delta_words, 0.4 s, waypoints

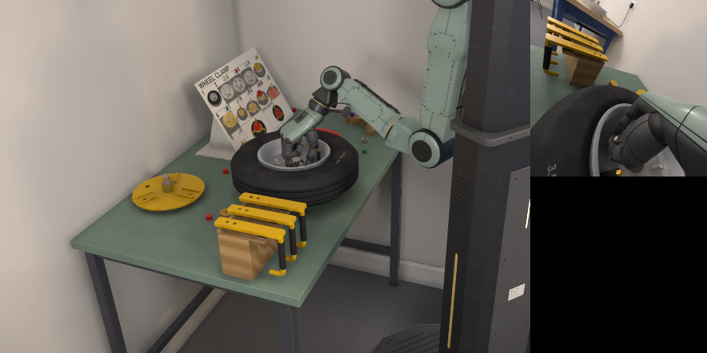R 38 801 1544, 0 100 0, -96 0 -29, 11, tips 19 35 148, 20 78 150, 8 52 89, -13 48 79. Base. Camera 1647, -4 47 88, 100 8 0

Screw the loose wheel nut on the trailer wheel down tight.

R down 1 near 1 ccw 10 open 1t500501500i500500500m500500500r500500500 B500500500
